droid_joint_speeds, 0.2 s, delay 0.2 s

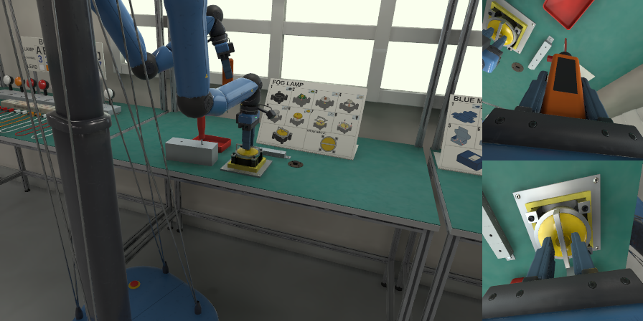R joints -8 -2 97 0 -96 -99, 422 -167 90, 0 1 -100, -95 -30 0, 28. L joints -20 20 108 7 -114 -22, 529 23 310, 20 -19 -96, 71 70 1, 46. Torso joints 819. Base. Camera -590 -914 567, 73 56 -40, 62 -78 3

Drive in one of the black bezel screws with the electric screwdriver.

[0.56, 0.15, 0.10, 0.34, -0.36, -0.49, 0.27, -0.39, -0.19, 0.08, -0.08, 0.12, 0.22, 0.61, 0.000, 0.000, 0.000, 0.00]
